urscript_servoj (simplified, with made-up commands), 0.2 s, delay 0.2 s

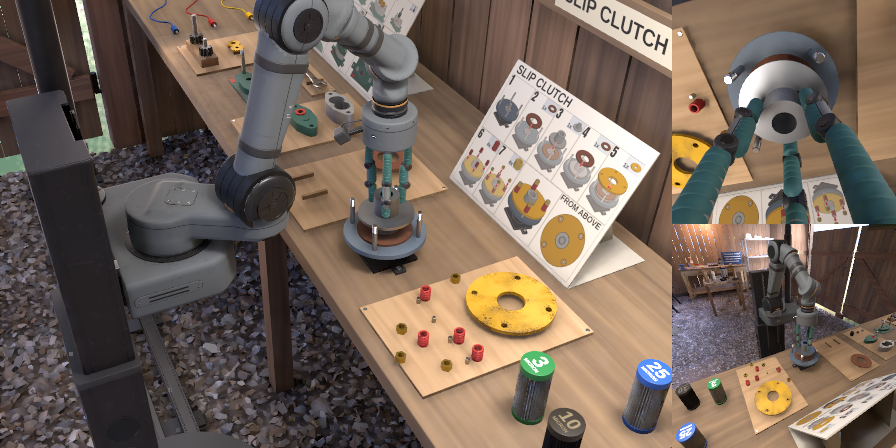R joints 30 -42 10 121 -15 56 -33, 477 -20 122, 1 1 -100, -50 87 0, 48. Torso joints 749. Base. Camera -142 -1132 1027, 33 72 -60, 91 -42 -1
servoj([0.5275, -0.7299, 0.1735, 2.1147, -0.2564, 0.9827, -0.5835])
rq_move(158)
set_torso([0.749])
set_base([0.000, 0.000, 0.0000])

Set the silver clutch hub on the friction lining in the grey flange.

servoj([0.5330, -0.7370, 0.2231, 2.1714, -0.2182, 0.8563, -0.5460])
rq_move(179)
